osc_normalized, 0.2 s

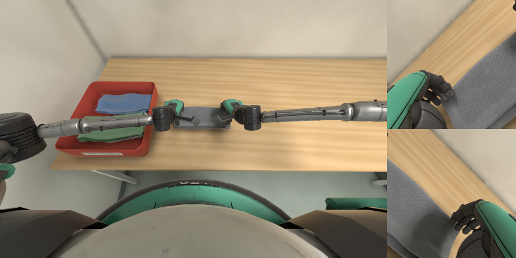R 445 -148 856, 15 -1 -99, 98 14 15, 56, tips 15 12 124, 21 82 125, 4 82 125, -13 83 122, -28 84 109. L 444 66 856, 17 0 -99, -98 15 -16, 56, tips 15 -11 125, 21 -82 125, 4 -82 125, -13 -83 122, -28 -84 109. Base. Head 0 57. Camera 93 0 1355, 49 0 -87, 0 -100 0

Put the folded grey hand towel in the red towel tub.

[-0.005, 0.006, 0.039, 0.000, 0.082, -0.002, -0.16, 0.000, 0.000, 0.000, 0.000, 0.000, 0.000, 0.000, 0.000, 0.000, 0.000, 0.000, 0.000, 0.000, 0.000, 0.000, -0.012, -0.005, 0.036, -0.006, 0.068, -0.003, -0.17, 0.000, 0.000, 0.000, 0.000, 0.000, 0.000, 0.000, 0.000, 0.000, 0.000, 0.000, 0.000, 0.000, 0.000, 0.000, 0.000, 0.000, 0.000, 0.000, 0.000]
